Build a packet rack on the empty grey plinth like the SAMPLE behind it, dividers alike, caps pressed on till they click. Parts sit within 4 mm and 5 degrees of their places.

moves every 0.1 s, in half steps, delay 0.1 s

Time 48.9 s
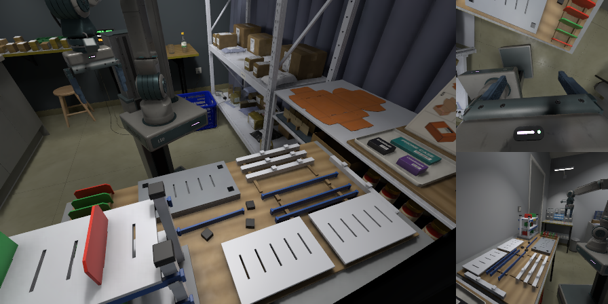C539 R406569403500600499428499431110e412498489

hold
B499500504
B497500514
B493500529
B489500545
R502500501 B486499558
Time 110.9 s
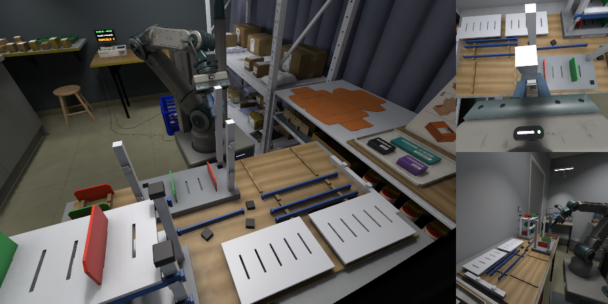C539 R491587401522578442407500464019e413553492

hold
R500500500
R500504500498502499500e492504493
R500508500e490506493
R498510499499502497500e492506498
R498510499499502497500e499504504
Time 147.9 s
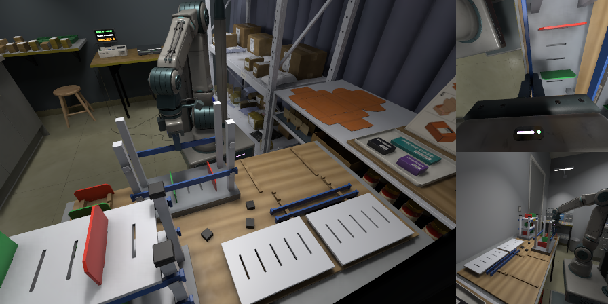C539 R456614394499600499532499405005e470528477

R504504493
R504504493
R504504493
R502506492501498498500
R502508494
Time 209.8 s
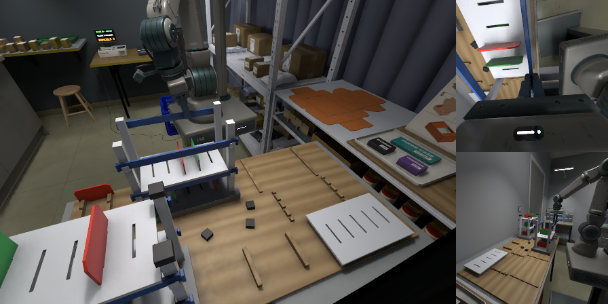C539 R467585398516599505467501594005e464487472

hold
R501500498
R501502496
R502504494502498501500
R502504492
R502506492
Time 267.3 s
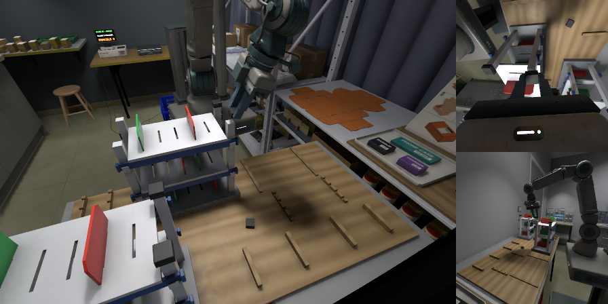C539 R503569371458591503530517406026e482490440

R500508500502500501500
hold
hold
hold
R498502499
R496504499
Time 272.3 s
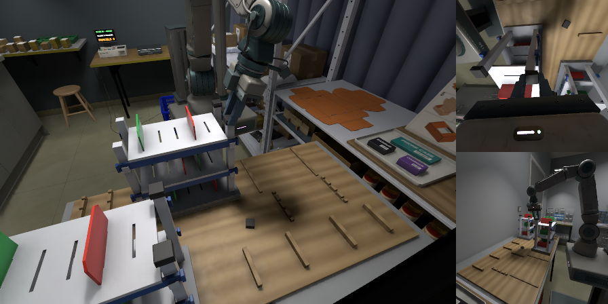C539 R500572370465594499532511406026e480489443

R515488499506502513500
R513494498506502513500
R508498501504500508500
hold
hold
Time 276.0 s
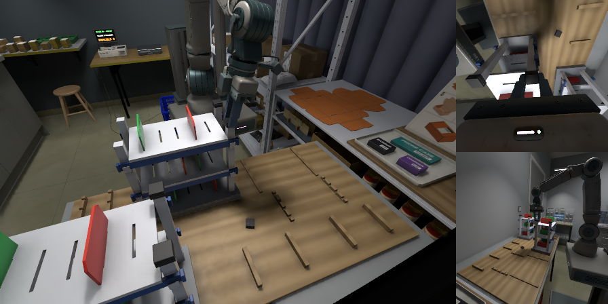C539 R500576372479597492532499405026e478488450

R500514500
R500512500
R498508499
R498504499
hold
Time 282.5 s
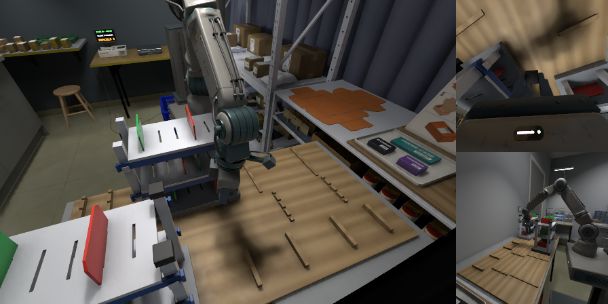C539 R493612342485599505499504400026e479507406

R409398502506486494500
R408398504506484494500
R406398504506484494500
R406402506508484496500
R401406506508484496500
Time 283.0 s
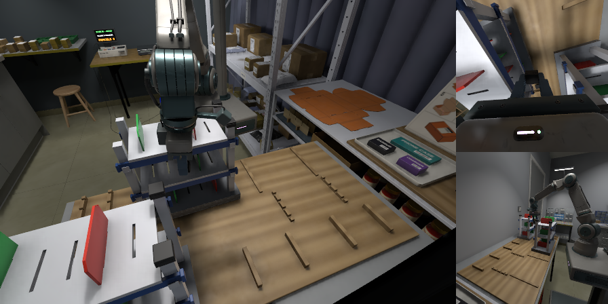C539 R467584344489599509513510401026e466498421

R397412507508482496500
R391426511508482496500
R390442515508484496500
R403468515508484496500
R422490513507484498500
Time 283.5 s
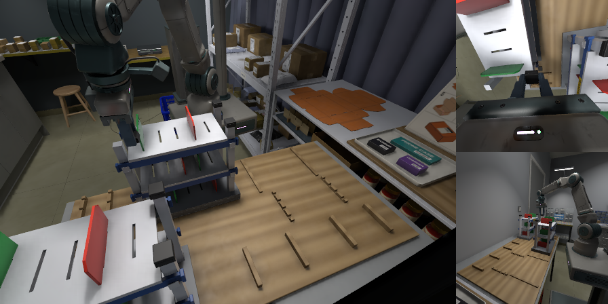C539 R443568347491599513527515405026e460497424

R453514508506488500500
R480524504504494499500
R497520501
hold
hold
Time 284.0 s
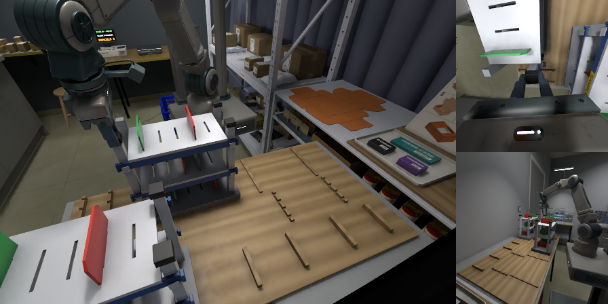C539 R435570348491598516533518408026e455498423

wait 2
R500500500
R498502499498498499500
R494506498
R494506498
R494508498499500502500
R498508499
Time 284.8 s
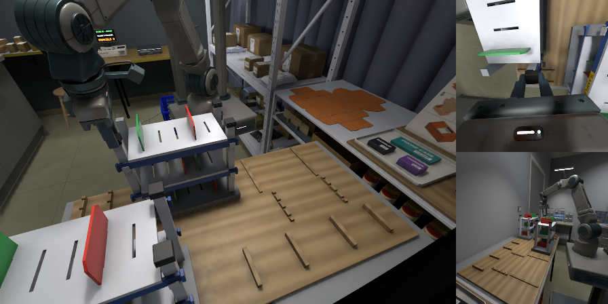C539 R434571348491598515534517408026e455498423

R499508502
R503504505
R502502507497500501500
R504500508495500503500
R503500505488500505500
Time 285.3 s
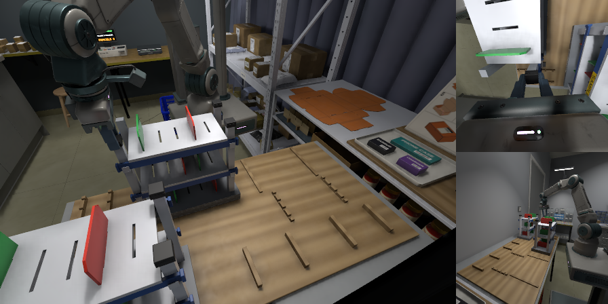C539 R434573348490598515534517408026e456498424

R503502505480500508500
R503502505475500513500
R503504503475500513500
R502506501480500510500
R501506498486500506500
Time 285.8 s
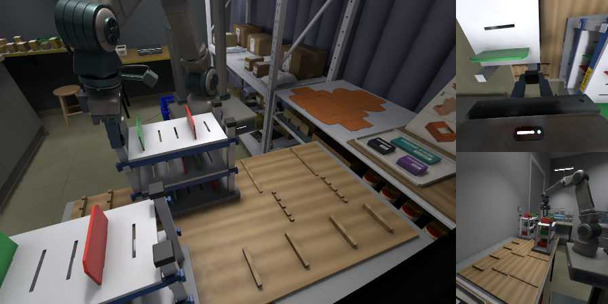C539 R435573349482598498533505406026e460493433

R499506497
R497506497
hold
R496502499
hold
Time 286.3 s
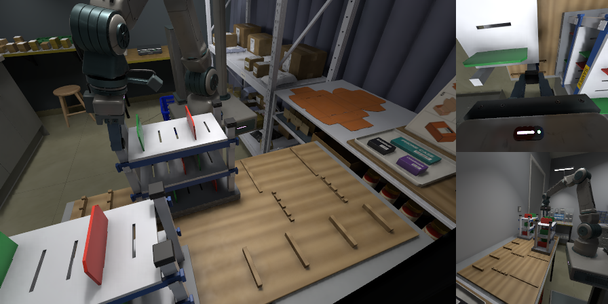C539 R434575349480598492534499406026e461492435

hold
hold
R500502500
R500506500
R500510500
R501512498
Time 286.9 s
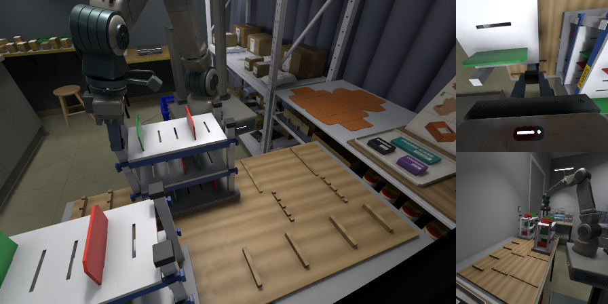C539 R434575349480598492533500406026e461492435

hold
hold
R500506500
R500502500
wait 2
R500502500500500500516
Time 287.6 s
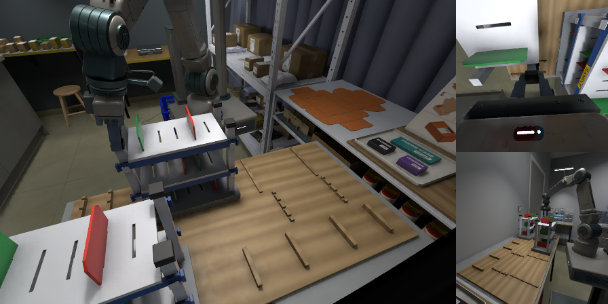C539 R434575349480598492533500406026e461492435

hold
hold
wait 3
R504480501
R504462501
R490456493502498494500
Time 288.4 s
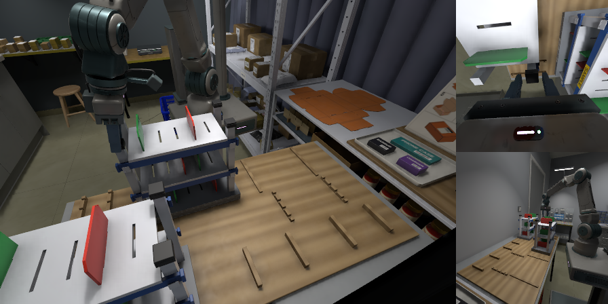C539 R435572349480598492533499406042e462491436

R468470481506498489500
R445508470508498482500
R435548467509500478500
R442590471508502475500
R455616477508504475500e428552437
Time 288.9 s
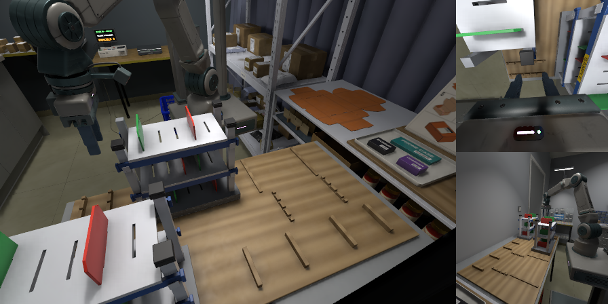C539 R424574343493600498534500406042e454496428

R468632481506504481500
R477636486503502484500
R485638489502502488500
R485636493503502490500
R488636492503502490500
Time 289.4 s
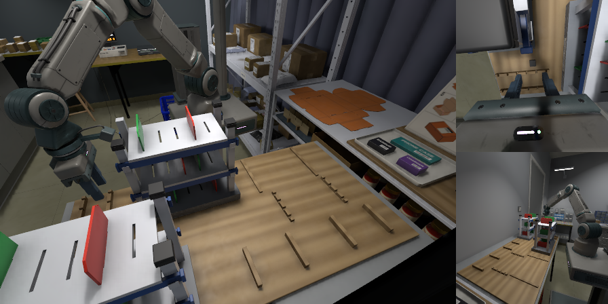C539 R417608339508600502532500405042e439509413

R492634493503502490500
R495618496502502492500
R496598499502502494500
R498568499
R500544500499500497500
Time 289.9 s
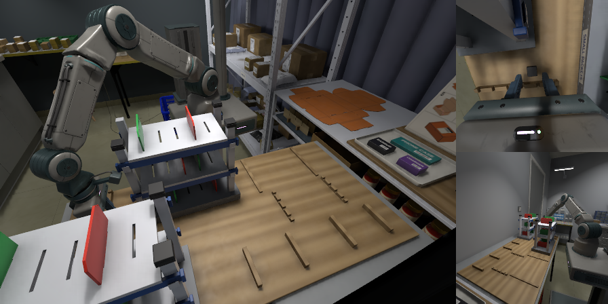C539 R415637338515599505531500405042e429526402

R500520500
R502506501500500500500
hold
hold
hold
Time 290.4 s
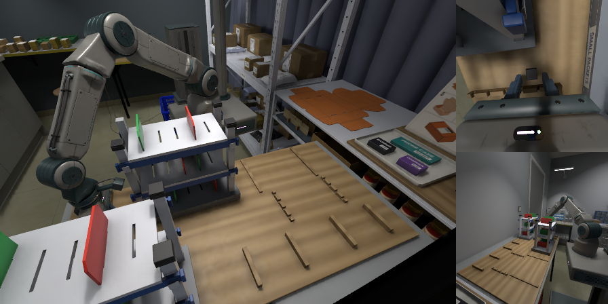C539 R415641338515599505531500405042e427529400

R500516500
R502530501500502500500
R504536501
R502528501
hold
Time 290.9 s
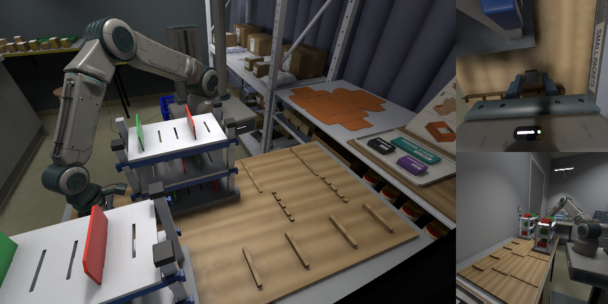C539 R416646338516599505530500405042e427532399

R500506500
hold
R500500500500500500460
R500500500500500500460
R500500500500500500460
R500500500500500500490
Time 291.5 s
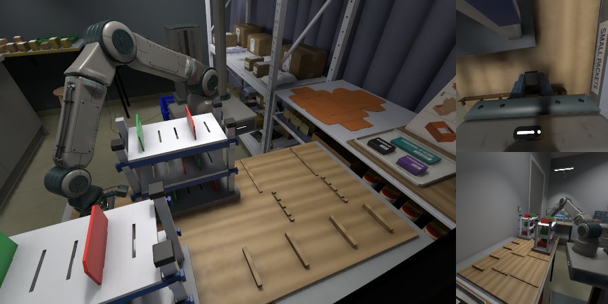C539 R416648338516599505530500405026e426533398

R500500500500500500490
R500500500500500500490
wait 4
R500482500
R500460500
R499430504
R501410509499500497500
R501390515499500496500
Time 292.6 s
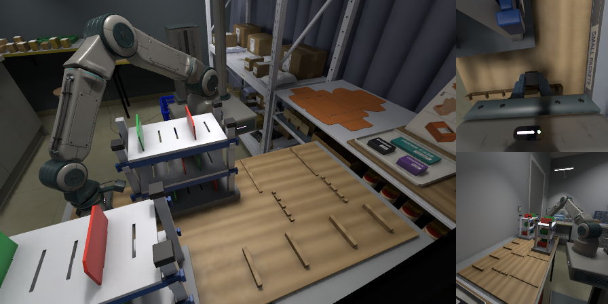C539 R415638338515599505530500405026e428526403

R503378522499502496500
R504372528501502496500
R506372533501502496500
R508374540500500494500
R510376547498498493500
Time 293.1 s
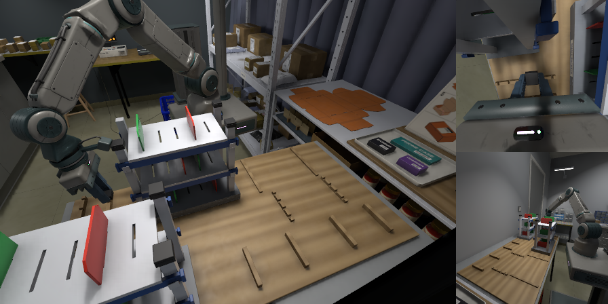C539 R416611344518598504529498404026e432512414

R512378554497496491500
R515384559495494488500
R515388564494494487500
R517394571492494485500
R521408578492496485500
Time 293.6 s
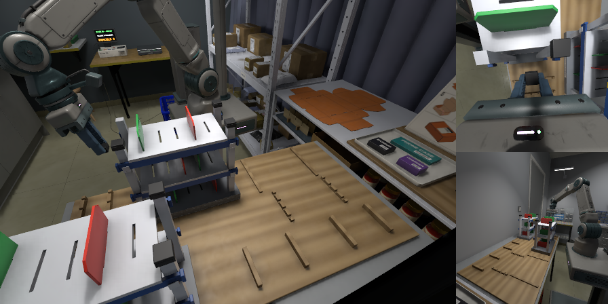C539 R420581358526597501531492405026e441498433

R520430582494498487500
R520466576495500488500
R517498564495502488500
R511520539
R503524516499500496500
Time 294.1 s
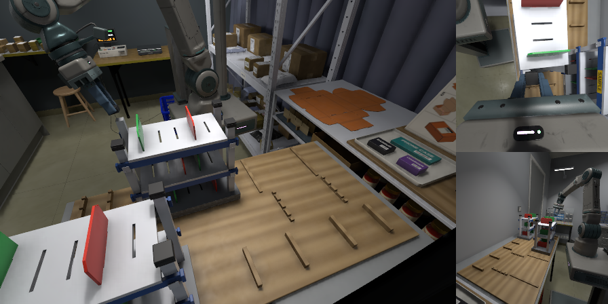C539 R425568378537593495531482406026e453490449

R502518501
hold
hold
hold
hold
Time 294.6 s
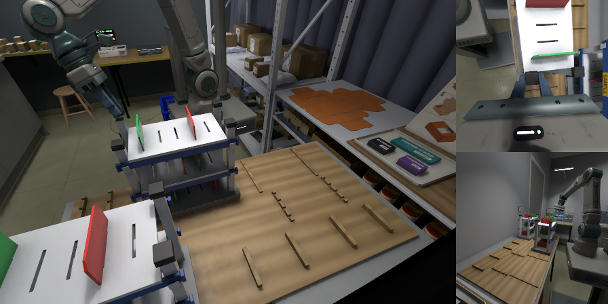C539 R426571379538592495531482407026e452490449

hold
R496502499
R494504498498500499500
R492506498
R492506498
R496508499
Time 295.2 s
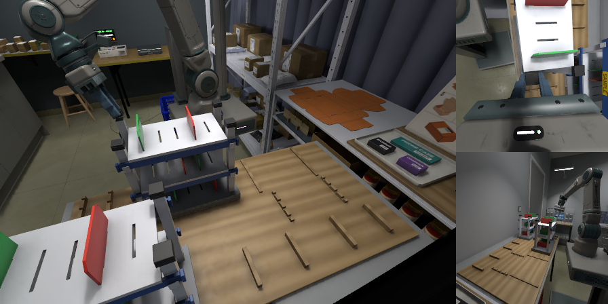C539 R425571378538592494531481407026e451490449

R498510499
R503508499
R505502497
R508500496503500503500
R507500498504500508500
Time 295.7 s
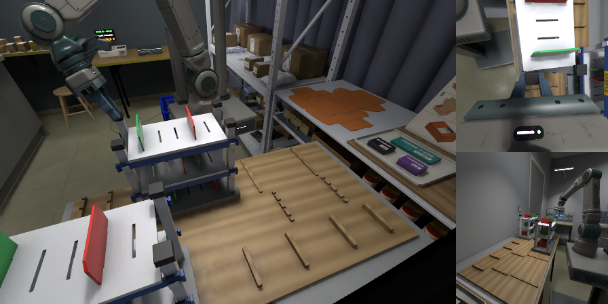C539 R424573378538592494531481407026e450490448

R505502497507500517500
R504504499512500523500
R505504497513500525500
R503506499511500525500
R500506500507500517500
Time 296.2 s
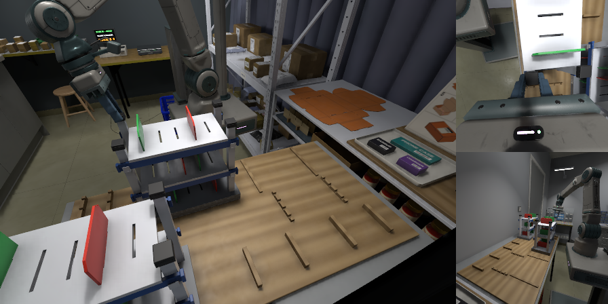C539 R426574377523597502533494406026e455490447

R499506502505500510500
R496506501
R496506501
hold
hold
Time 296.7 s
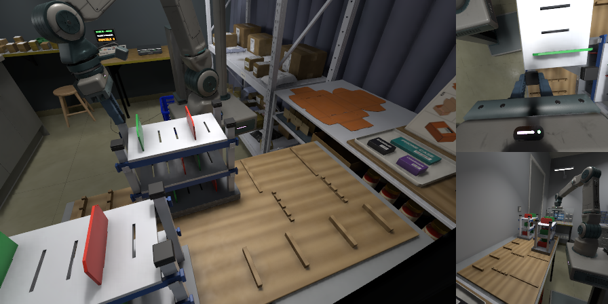C539 R425575377516599505533500406026e455490447

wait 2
R500504500
R500506500
R500510500
R500510500
R500512500
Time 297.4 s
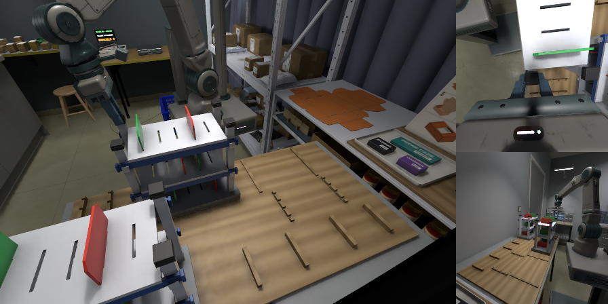C539 R425576378516599505533500406026e455490447

R500510500
R500506500
R500502500
hold
hold
R500502500500500500516
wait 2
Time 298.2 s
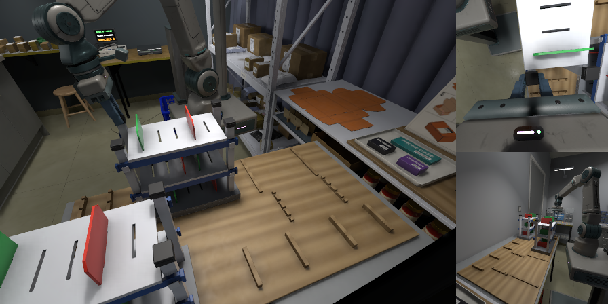C539 R425576378516599505533500406037e455490447

hold
hold
hold
hold
R498482499
R496462499
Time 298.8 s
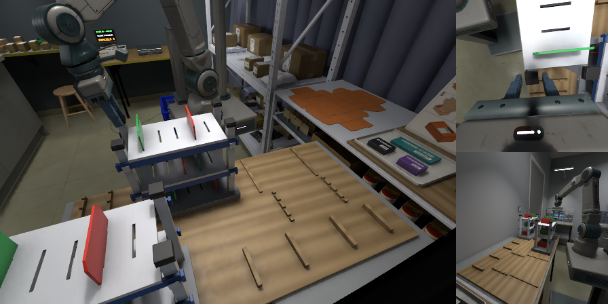C539 R425576378516599505533500406042e455490447

R496438505
R501424515501500498500
R507418523
R511424525
R510444520
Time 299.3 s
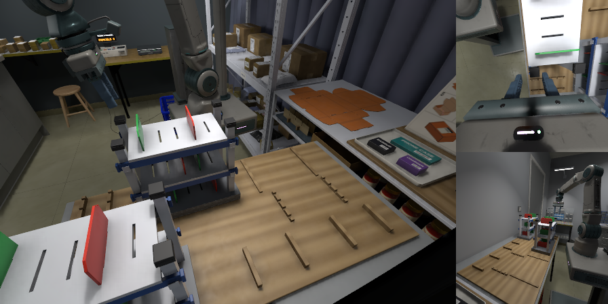C539 R425559381517598505533499406042e461488452

R506464513
R502484507
hold
hold
hold
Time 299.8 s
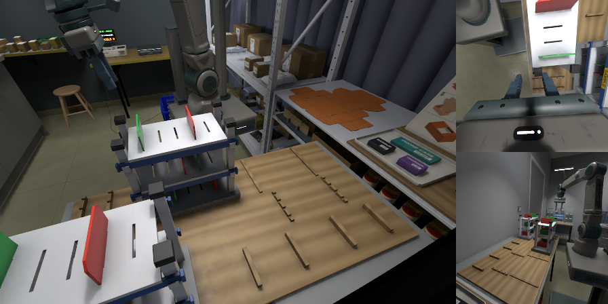C539 R426552383517598505533499406042e463487454

hold
R502482501
R510466503499500502500
R534464511499502504500
R564474523498504506500
R595490532498504506500
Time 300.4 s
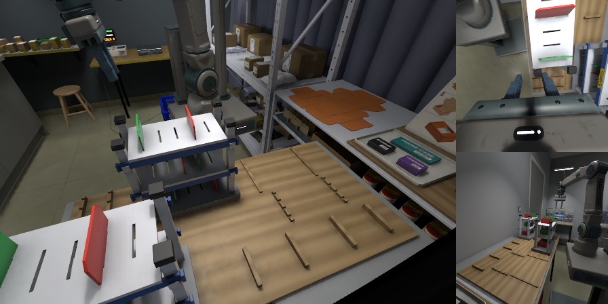C539 R433547385515599504532499405042e468486458

R615502541498504506500
R624512544504500508500e586504565
R623516543507498511500e578510559
R623526537506496513500e568512555
R624538531501496511500e561516557
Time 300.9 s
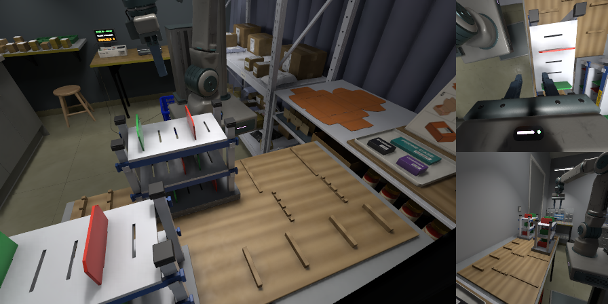C539 R459549395508600506531503405042e485487471

R624548527496496507500e556518560
R619554523490498505500e551522556
R593560517490500505500e540518546
R567562513492500504500e526514529
R534554505495500503500
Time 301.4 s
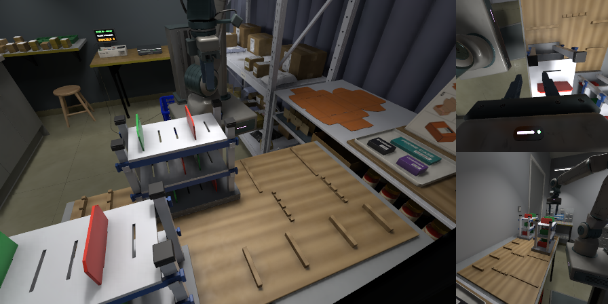C539 R488564401500600500533500406042e500492486

R513538500497500501500
R500520500
hold
hold
hold
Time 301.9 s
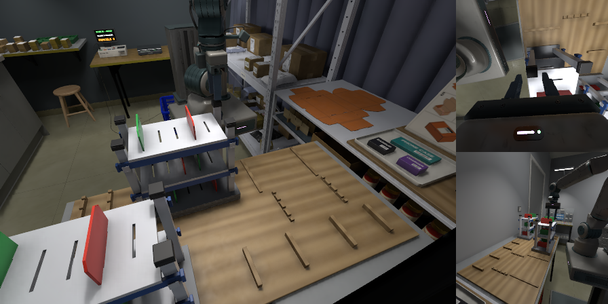C539 R490569401499600499533500406042e500492486

hold
R503518499
R503534499
R502540501
R500530500
R502518501e504500495
hold
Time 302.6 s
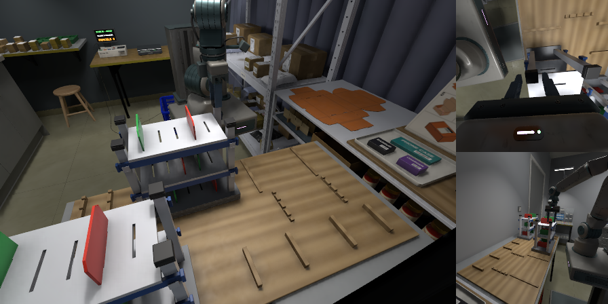C539 R490576401499600499533500406042e498491484

R500500500
hold
R500500500500500500460
R500500500500500500460
R500500500502500501472
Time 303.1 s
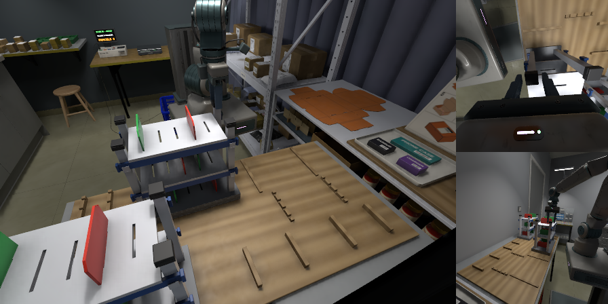C539 R490577401499600499533500406028e499492484

hold
R500500500500500500500
hold
hold
hold
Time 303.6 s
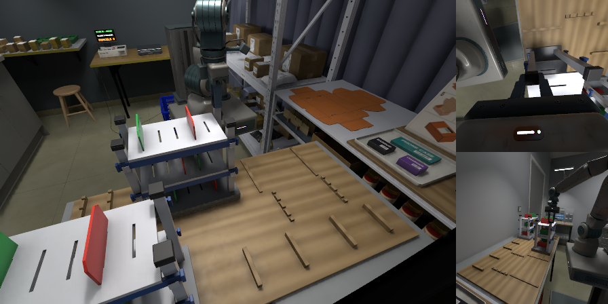C539 R491577401499600499533500406026e499492484

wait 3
R501500498
hold
R501500498500500500516
hold
hold
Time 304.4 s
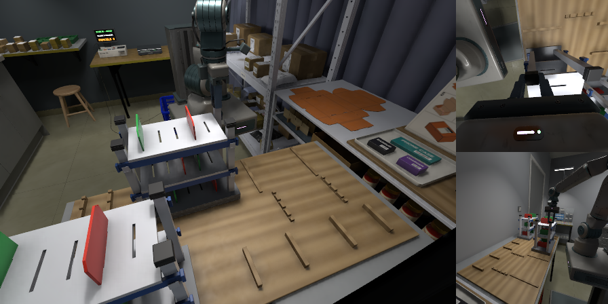C539 R491577400499600500533500406041e499491484

hold
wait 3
Re519506500
Re534510500
R502498501e538512500
R500488500e516506503
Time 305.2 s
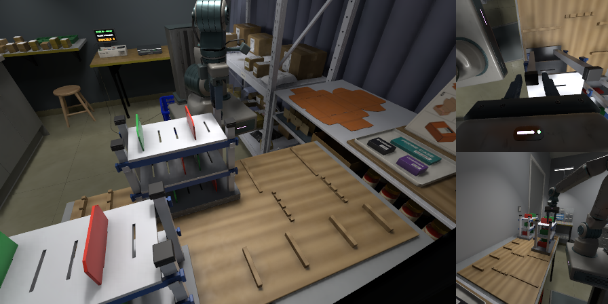C539 R491577401499600500533500406042e502492484

R498472499e502502507
R496450499502500501500e496500505
R497432497506500502500e496498499
R495430503508500502500e499500497
R492438512510502503500e505504504
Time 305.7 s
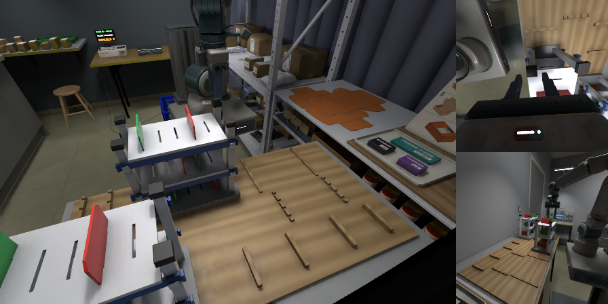C539 R490566400498600502533502406042e504493485

R492446525502502501500
R495448530492500498500
R495458528489498496500
R496470518
R498484506
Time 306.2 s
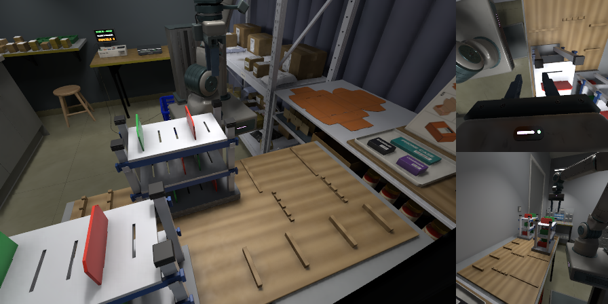C539 R489553407499600499533499406042e507496492

hold
hold
hold
hold
hold
